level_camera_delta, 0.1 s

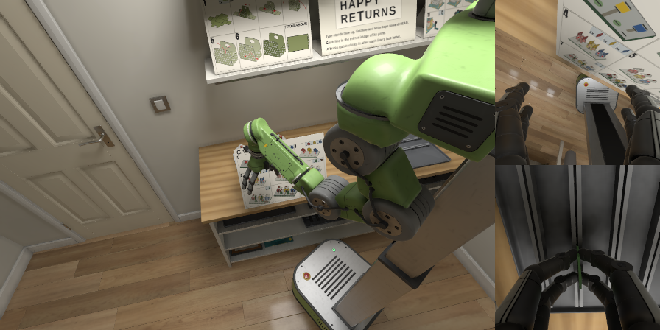R 609 892 1060, 0 100 0, 16 0 -99, 0, tips 18 -5 146, 18 8 146, -18 5 146, -18 -6 146. L -13 713 583, 0 100 0, 80 0 60, 126, tips 18 74 147, 18 -74 147, -18 -74 147, -18 74 147. Base. Camera 932, -7 73 68, 100 10 0

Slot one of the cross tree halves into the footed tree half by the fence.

R498484499500500500500t500513493i500481490m500483491r500517491 L500500500500500500500 B500500500
